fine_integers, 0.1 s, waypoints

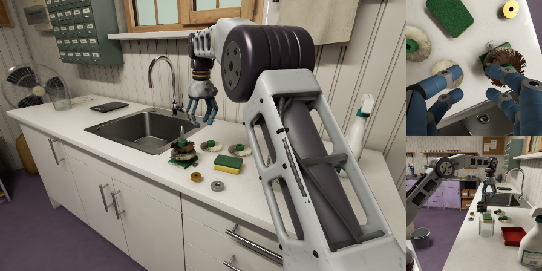R 992 3 157, 1 0 -100, -28 96 0, 32, tips 19 -24 147, 18 24 146, -18 24 146, -18 -24 147. Base. Head -14 24. Camera 331 167 407, 88 -23 -41, -25 -97 0
99229,318,15740,-4484,31037,31,3205,1858,-2368,14667,1842,2437,14645,-1842,2407,14640,-1842,-2408,14658,0,0,0,-2526,4227

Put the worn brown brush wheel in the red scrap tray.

98542,5659,16740,-4732,30992,80,3267,1880,-2443,14688,1842,2454,14627,-1842,2407,14634,-1842,-2495,14676,3,-4,-5,-2499,4231
